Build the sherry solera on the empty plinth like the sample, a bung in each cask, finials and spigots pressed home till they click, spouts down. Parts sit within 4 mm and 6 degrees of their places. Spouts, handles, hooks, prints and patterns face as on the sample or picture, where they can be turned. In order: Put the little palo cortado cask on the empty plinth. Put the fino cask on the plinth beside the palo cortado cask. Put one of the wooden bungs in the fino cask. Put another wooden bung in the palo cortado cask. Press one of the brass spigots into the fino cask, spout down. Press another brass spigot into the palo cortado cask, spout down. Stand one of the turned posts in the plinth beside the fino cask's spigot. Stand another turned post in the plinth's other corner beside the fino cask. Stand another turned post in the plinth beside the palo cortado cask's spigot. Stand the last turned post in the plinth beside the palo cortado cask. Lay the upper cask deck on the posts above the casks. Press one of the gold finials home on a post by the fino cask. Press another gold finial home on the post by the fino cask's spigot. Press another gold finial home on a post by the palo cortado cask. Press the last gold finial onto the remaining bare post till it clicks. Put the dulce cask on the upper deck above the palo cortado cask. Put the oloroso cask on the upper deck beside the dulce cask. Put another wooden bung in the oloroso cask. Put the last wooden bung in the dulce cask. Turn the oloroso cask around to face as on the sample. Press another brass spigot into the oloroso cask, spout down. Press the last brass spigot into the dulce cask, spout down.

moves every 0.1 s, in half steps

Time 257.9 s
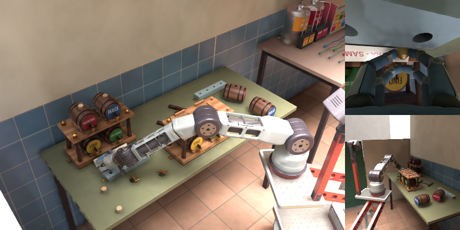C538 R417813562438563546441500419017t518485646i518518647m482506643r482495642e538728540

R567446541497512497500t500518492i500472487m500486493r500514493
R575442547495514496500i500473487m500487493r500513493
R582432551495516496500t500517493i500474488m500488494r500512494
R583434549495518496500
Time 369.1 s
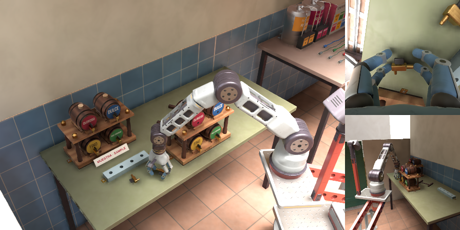C538 R487818548499600502409498541041t519471647i518528646m482532647r482467648e557692548

R488490503506468507500r500510498
R489488506507464508500m500490498
R487490505508462506500r500511497
R489488504508462506500m500489498
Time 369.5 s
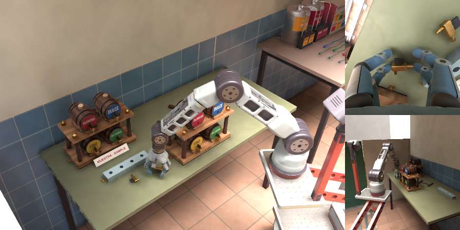C538 R484816549493600505402492517041t519471647i518528646m482532647r482468647e558690547

R489488504510460507500m500488498r500512497
R489488504510460507500
R489490504511462505500m500487497r500513497
R492492503511462505500
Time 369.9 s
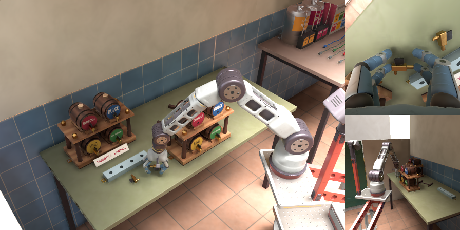C538 R482814550487599510401488489041t519471647i518528646m482532647r482468647e559688546

R492490503511462505500m500486497r500514497
R492490503514462504500
R489490504514462504500m500485496r500515496
R490492502514462504500
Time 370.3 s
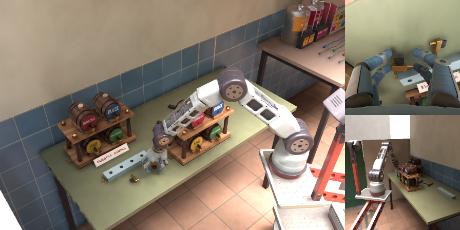C538 R480812551481597514408487462041t519471647i518528646m482532647r482468647e561687545

R491492505514462502500m500484496r500516496
R492492503514462502500
R493492506514462502500m500483496r500517496
R493492506516464503500r500518496
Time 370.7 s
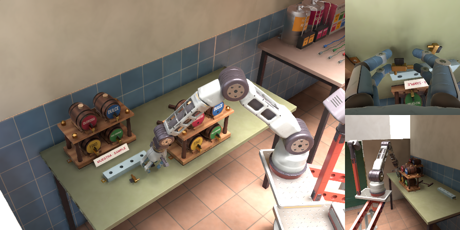C538 R478810552475595517422491438041t519471647i518528646m482532647r482468647e562686545

R493494506517464501500m500482495
R492492503517464501500r500519495
R491492505517464501500m500481495
R493492506520464500500r500520495
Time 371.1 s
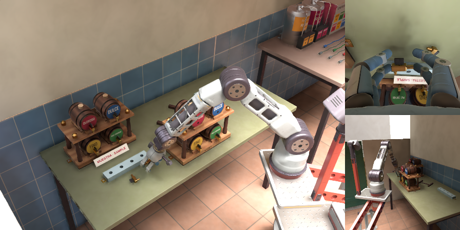C538 R477809553469593522440499420041t519471647i518528646m482531647r482468647e563685544

R493494506520464500500m500480495
R494494504520464500500r500521495
R493494506518464499500
R493494506521464498500m500479494r500522494
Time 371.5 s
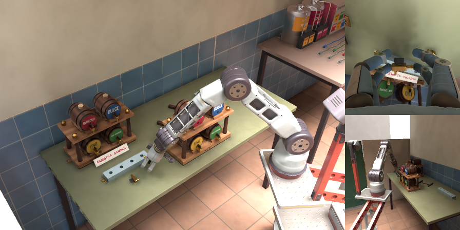C538 R475807554464590525463511408041t519471647i518528646m482531647r482468647e563684543

R493494506521466498500
R493494506521466498500m500478494r500523494
R494494508521466498500
R494496508523466497500m500477494r500524494
